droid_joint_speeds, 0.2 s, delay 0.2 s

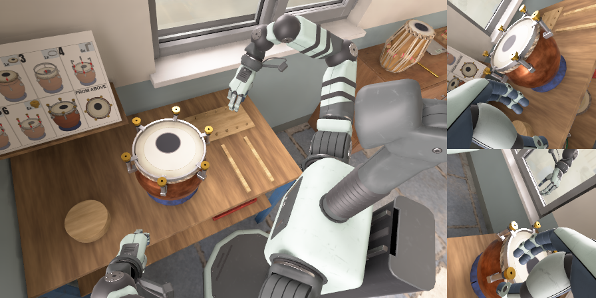R joints 151 67 60 110 73 -53 -116, 374 -258 400, 1 1 -100, 11 99 1, 36, tips 13 15 105, 19 63 105, 6 64 105, -9 33 56. L joints 149 73 51 123 57 -29 -88, 397 241 322, -3 -1 -100, -51 86 0, 43, tips 13 -12 105, 20 -67 105, 5 -67 105, -8 -34 55. Torso joints 714. Base. Camera 246 316 1012, 13 -54 -83, -90 -42 13

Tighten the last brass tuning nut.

[0.00, 0.01, 0.00, 0.00, 0.00, 0.00, 0.01, 0.55, 0.000, 0.000, 0.000, 0.000, 0.000, 0.000, 0.000, 0.000, 0.000, 0.000, 0.000, 0.000, 0.00, 0.00, 0.00, 0.00, 0.00, 0.00, 0.00, 0.47, 0.000, 0.000, 0.000, 0.000, 0.000, 0.000, 0.000, 0.000, 0.000, 0.000, 0.000, 0.000, 0.000, 0.000, 0.000, 0.00]
